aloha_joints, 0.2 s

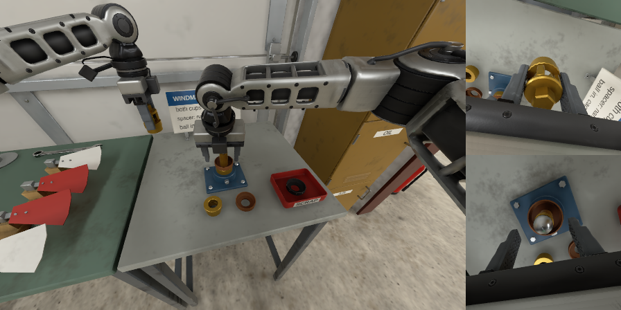R joints 102 12 -96 95 -93 83 -97, 456 16 107, 26 0 -97, 0 -100 0, 70. L joints 105 34 -91 72 100 -101 140, 531 212 183, 0 -1 -100, 98 19 0, 43. Torso joints 394. Base. Head -2 40. Camera 125 -3 396, 76 -3 -65, -4 -100 0
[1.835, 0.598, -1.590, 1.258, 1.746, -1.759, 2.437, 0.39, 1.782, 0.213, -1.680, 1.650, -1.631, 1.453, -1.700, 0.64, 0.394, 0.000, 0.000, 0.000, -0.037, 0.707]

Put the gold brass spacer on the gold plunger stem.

[1.838, 0.599, -1.589, 1.259, 1.747, -1.761, 2.438, 0.31, 1.759, 0.188, -1.635, 1.622, -1.487, 1.519, -1.714, 0.66, 0.394, 0.000, 0.000, 0.000, -0.038, 0.706]
